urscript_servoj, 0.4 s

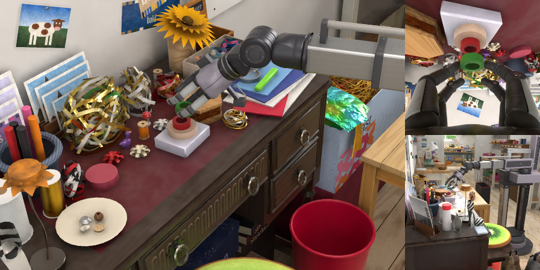R joints 73 120 114 0 -41 -90, 313 -860 879, 22 -72 -66, 96 29 0, 40, tips 18 -28 146, 18 28 146, -18 25 146, -18 -24 146. Torso joints 712. Camera 1237 -61 1627, -64 -51 -57, -60 80 -4
servoj([1.2758, 0.120, 0.114, 0.0077, -0.7213, -1.5768])
rq_move(175)
set_thumb([0.018, -0.028, 0.146])
set_index([0.018, 0.028, 0.146])
set_middle([-0.018, 0.025, 0.146])
set_ring([-0.018, -0.024, 0.146])
set_torso([0.712])

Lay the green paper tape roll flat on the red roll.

servoj([1.2781, 0.134, 0.127, -0.0012, -0.8133, -1.5696])
rq_move(209)
set_thumb([0.018, -0.019, 0.145])
set_index([0.018, 0.015, 0.143])
set_middle([-0.018, 0.016, 0.144])
set_ring([-0.018, -0.015, 0.144])
